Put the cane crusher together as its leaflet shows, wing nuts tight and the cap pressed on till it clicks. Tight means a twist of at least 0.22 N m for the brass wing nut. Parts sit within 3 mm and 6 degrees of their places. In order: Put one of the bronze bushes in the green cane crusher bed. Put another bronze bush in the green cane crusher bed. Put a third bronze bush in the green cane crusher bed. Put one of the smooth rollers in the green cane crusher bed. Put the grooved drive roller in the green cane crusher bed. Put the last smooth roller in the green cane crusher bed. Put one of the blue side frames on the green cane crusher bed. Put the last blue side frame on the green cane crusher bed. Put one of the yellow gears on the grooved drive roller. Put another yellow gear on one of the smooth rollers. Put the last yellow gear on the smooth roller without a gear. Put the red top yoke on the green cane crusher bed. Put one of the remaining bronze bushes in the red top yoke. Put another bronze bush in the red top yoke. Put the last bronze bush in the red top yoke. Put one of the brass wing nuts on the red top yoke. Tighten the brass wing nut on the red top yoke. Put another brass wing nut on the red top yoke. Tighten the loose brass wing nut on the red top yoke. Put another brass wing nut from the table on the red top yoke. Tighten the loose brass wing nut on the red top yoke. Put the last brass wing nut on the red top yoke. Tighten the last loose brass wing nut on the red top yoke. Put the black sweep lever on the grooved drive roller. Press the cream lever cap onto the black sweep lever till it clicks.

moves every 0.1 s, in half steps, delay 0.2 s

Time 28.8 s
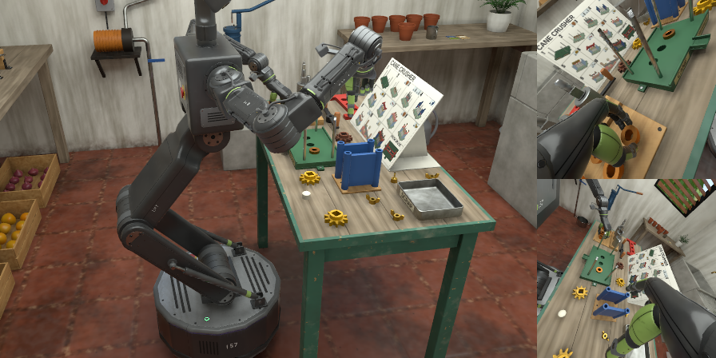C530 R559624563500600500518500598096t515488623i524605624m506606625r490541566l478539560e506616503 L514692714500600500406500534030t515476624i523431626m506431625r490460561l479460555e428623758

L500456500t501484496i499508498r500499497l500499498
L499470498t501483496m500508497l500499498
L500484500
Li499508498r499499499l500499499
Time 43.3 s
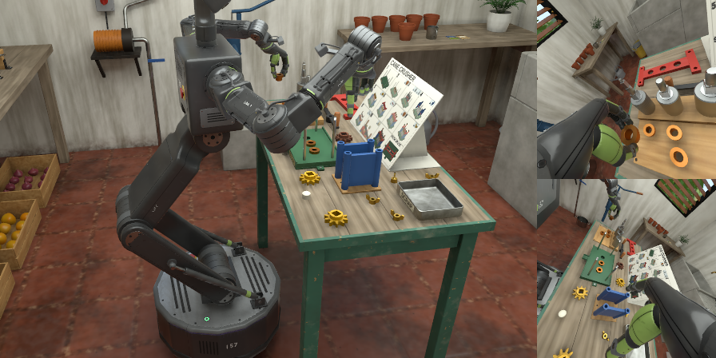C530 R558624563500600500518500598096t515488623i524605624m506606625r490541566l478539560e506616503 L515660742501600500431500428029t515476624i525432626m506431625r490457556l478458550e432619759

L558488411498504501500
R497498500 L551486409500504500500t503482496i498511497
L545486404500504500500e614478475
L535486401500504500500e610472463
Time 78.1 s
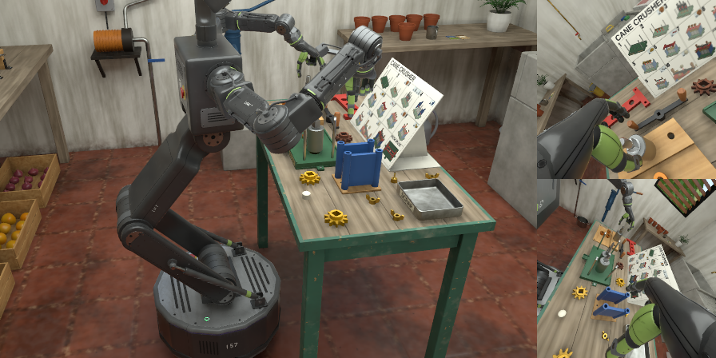C530 R559624563500600500518500598096t515488623i524605624m506606625r490541566l478539560e506616503 L543660735500600498401500483068t515495624i524411626m507411626r490460566l479461559e447613759

L500520503
L499506498
hold
hold
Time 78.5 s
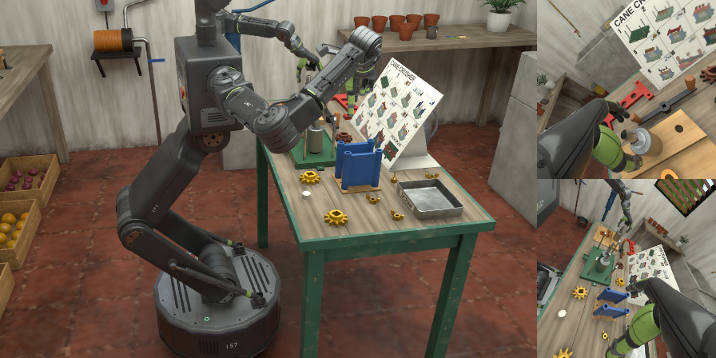C530 R559624563500600500518500598096t515488623i524605624m506606625r490541566l478539560e506616503 L543665737500600500401500483068t515495624i524411626m507411626r490460566l479461559e447613759

hold
hold
L499498498
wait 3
L496514501502498499500
L494528502502496499500
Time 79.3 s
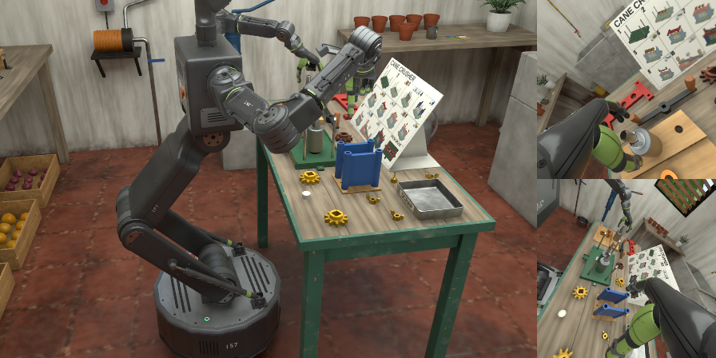C530 R559624563500600500518500598096t515488623i524605624m506606625r490541566l478539560e507616503 L543665737500600500401500483068t515495624i524411626m507411626r490460566l479461559e447613759

L493536500500496500500
L496538501
L497534500
L497528500
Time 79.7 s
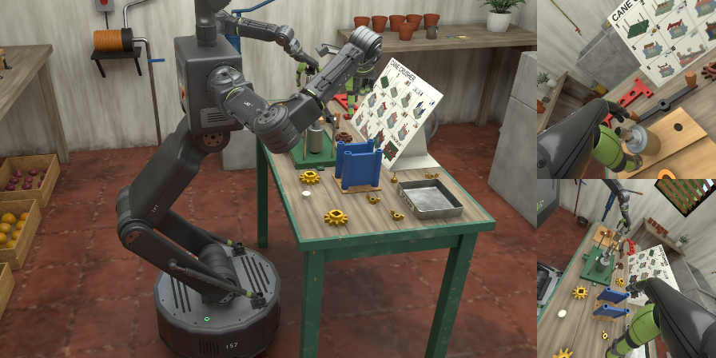C530 R559624563500600500518500598096t515488623i524605624m506606625r490541566l478539560e507616503 L542672737500600500402500481068t515495624i524411626m507411626r490460566l479461559e447615759

L497516500
hold
hold
Lt500496500i500503500m500505500
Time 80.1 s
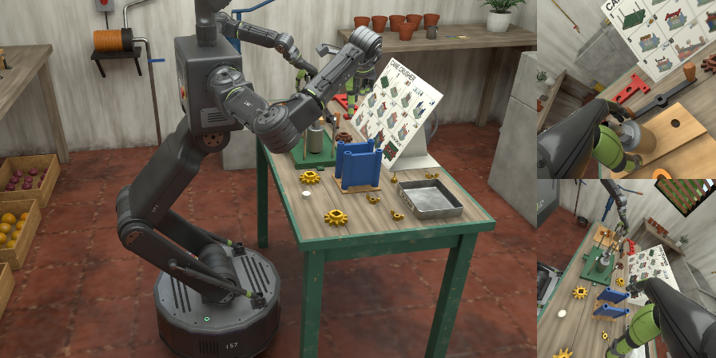C530 R559624563500600500518500598096t515488623i524605624m506606625r490541566l478539560e507616503 L542677737500600500402500481068t515495624i524411626m507411626r490460566l479461559e448616759

hold
Lt500496500m500505500
Lt500496500i500503500m500505500
Lt500496500m500505500
Lt500496500i500503500m500505500
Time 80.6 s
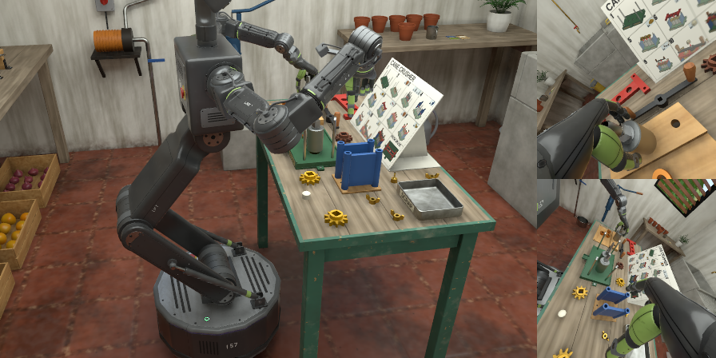C530 R559624563500600500518500598096t515488623i524605624m506606625r490541566l478539560e507616503 L542677737500600500402500481061t515491624i524414626m506416626r490460566l479461559e448616759

Lt500496500i500504500m500505500
Lt500496500m500501500
Lt500501500i500504500
Li500505500
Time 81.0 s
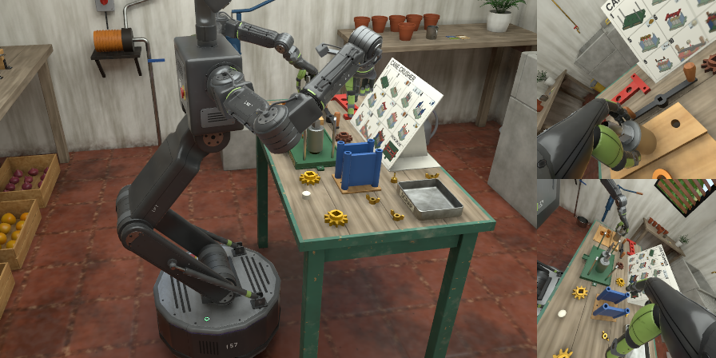C530 R559624563500600500518500598096t515488623i524605624m506606625r490541566l478539560e507616503 L542677737500600500402500481053t515488625i524418626m506421626r490460566l479461559e448616759

L498496501i500506500
L498486501t500499500i500501500
L497474500t501485498i499507498m500508498r500500499l500500499
L497456500t502471495i498513497m499514496r500500497l500500497
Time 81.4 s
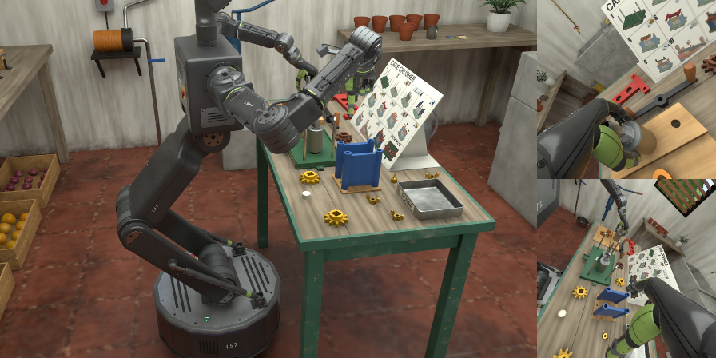C530 R559624563500600500518500598096t515488623i524605624m506606625r490541566l478539560e507616503 L542676737500600500402500481053t515489625i524422626m506420626r490460566l479461559e447616759

L498444501t503464491i498519496m499518495l501500497
L500442500t502471491i499516497m499516496r500500497
L500444500t502478492i499514497m500513497r500500497l501499498
L500454500i499513497m500513497l500500498
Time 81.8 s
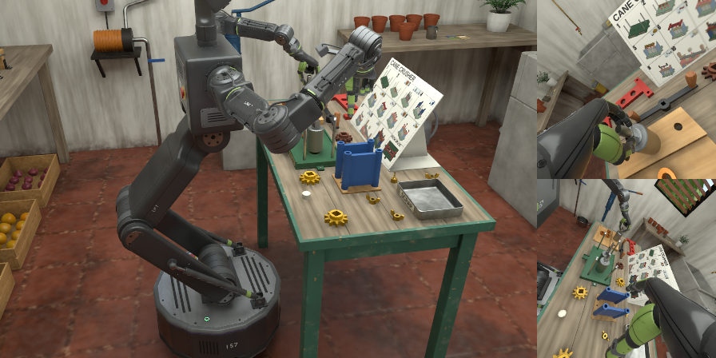C530 R558624563500600500518500598096t515488623i524605624m506606625r490541566l478539560e507616503 L542666737500600500402500481010t517461620i522436623m505436622r490460563l479461556e447614759

L502462499t500483493i499513497m500515495r500500497l500500498
L500474497t501480491i499513496m500517493r500500497l500500498
L497482500t499482492i499509498m500517493l500499498
L497500502t501485493i498510497m500507499r500499497l500499498
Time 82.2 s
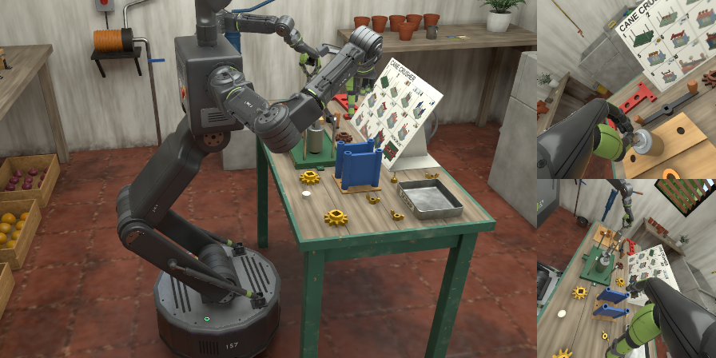C530 R559624563500600500518500598096t515488623i524605624m506606625r490541566l478539560e506616503 L542659737500600500402500481000t518454618i523445622m505447620r490460560l479461554e447613759

Lt501484493i498512496m500505500
Lt498509506i501499502m501495506r500500508l500501507
Lt498508506m501496505
Lt498506505i501501502m500498504
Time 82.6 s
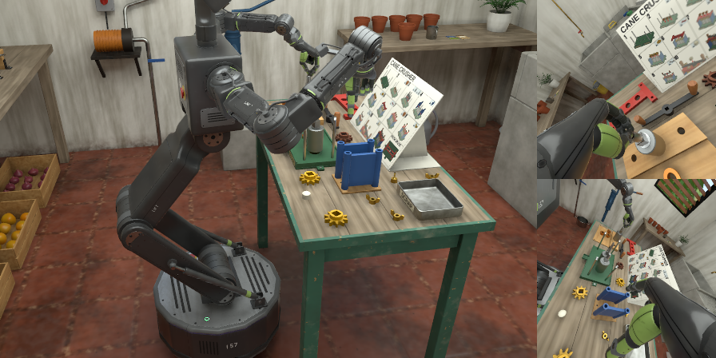C530 R559624563500600500518500598096t515488623i524605624m506606625r490541566l478539560e506616503 L542659737500600500402500481000t517453620i523445624m506451621r490460559l479460553e447613759

Lt497525503i501488500m500487501r500500502
Lt497538501i501480500m501473501
Lt498554497i501469499m501467501
Lt500527499i499477500m500477501
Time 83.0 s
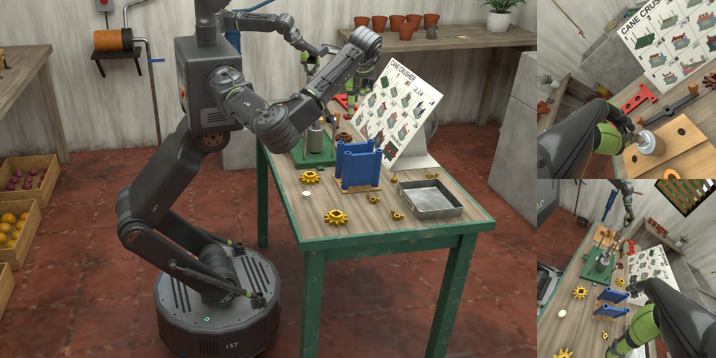C530 R559624563500600500518500598096t515488623i524605624m506606625r490541566l478539560e507616503 L542659737500600500402500481022t515473625i524434626m506437625r490460566l479461560e447613759

Lt500508499m499486499
Lt502494501m499494499
Lt500494501
hold
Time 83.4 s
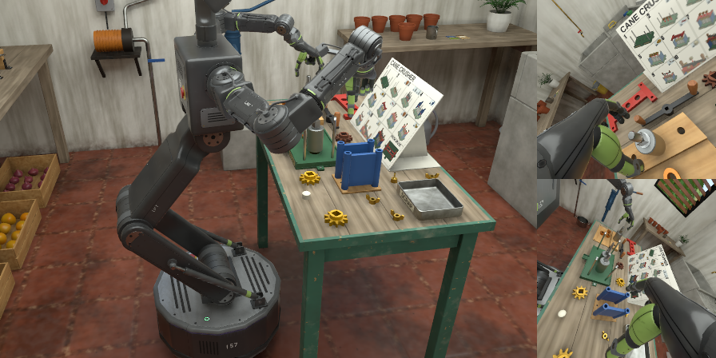C530 R559624563500600500518500598096t515488623i524605624m506606625r490541566l478539560e507616503 L542659737500600500402500481071t515498624i524412626m506412625r490460566l479461560e447613759

hold
L499512498
L499530498e500498500
L499546498500502500500
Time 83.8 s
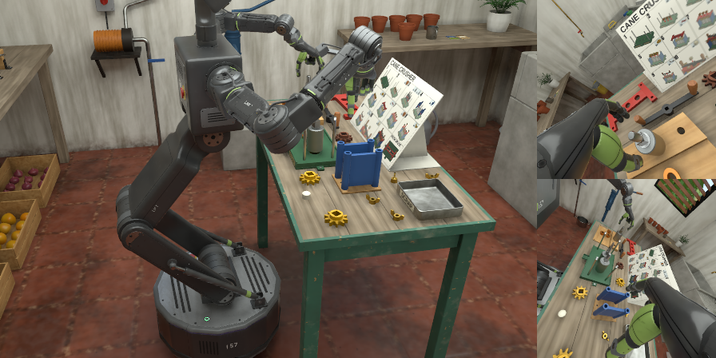C530 R559624563500600500518500598096t515488623i524605624m506606625r490541566l478539560e507616503 L542660737500600500402500481069t515495625i523412626m506411625r490460566l479461560e447613759

L499552498499504498500
L496552498
L497542500
L498532501
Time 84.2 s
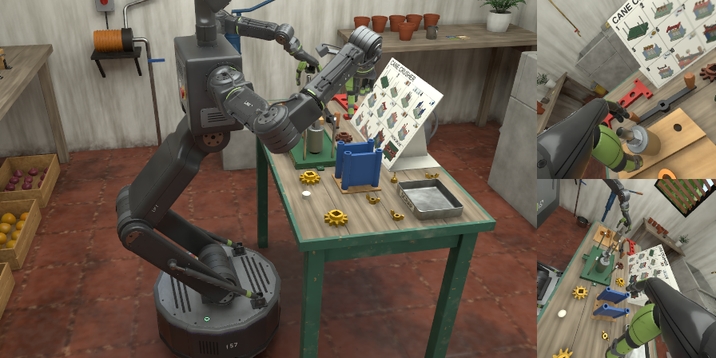C530 R559624563500600500518500598096t515488623i524605624m506606625r490541566l478539560e507616503 L542671737500600500401500483069t515495625i523412626m506411625r490460566l479461560e447615759

L497526500
L497514500
hold
hold
